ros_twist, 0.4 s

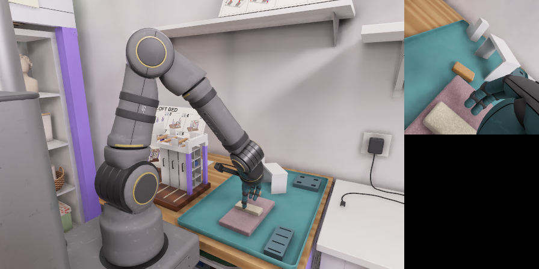R 382 -136 53, 1 14 -99, 100 -4 1, 44, tips 13 11 104, 20 68 105, 6 68 105. Base. Camera -244 -393 438, 80 54 -26, 56 -83 -2

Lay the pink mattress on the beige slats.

twist: {linear: {x: 0.001, y: -0.001, z: -0.028}, angular: {x: 0.00, y: 0.00, z: 0.00}}
gripper: {position: 0.044}
thumb: {thumb_x: 0.000, thumb_y: 0.000, thumb_z: 0.000}
index: {index_x: 0.000, index_y: 0.000, index_z: 0.000}
middle: {middle_x: 0.000, middle_y: 0.000, middle_z: 0.000}
cmd_vel: {linear: {x: 0.000, y: 0.000}, angular: {z: 0.000}}
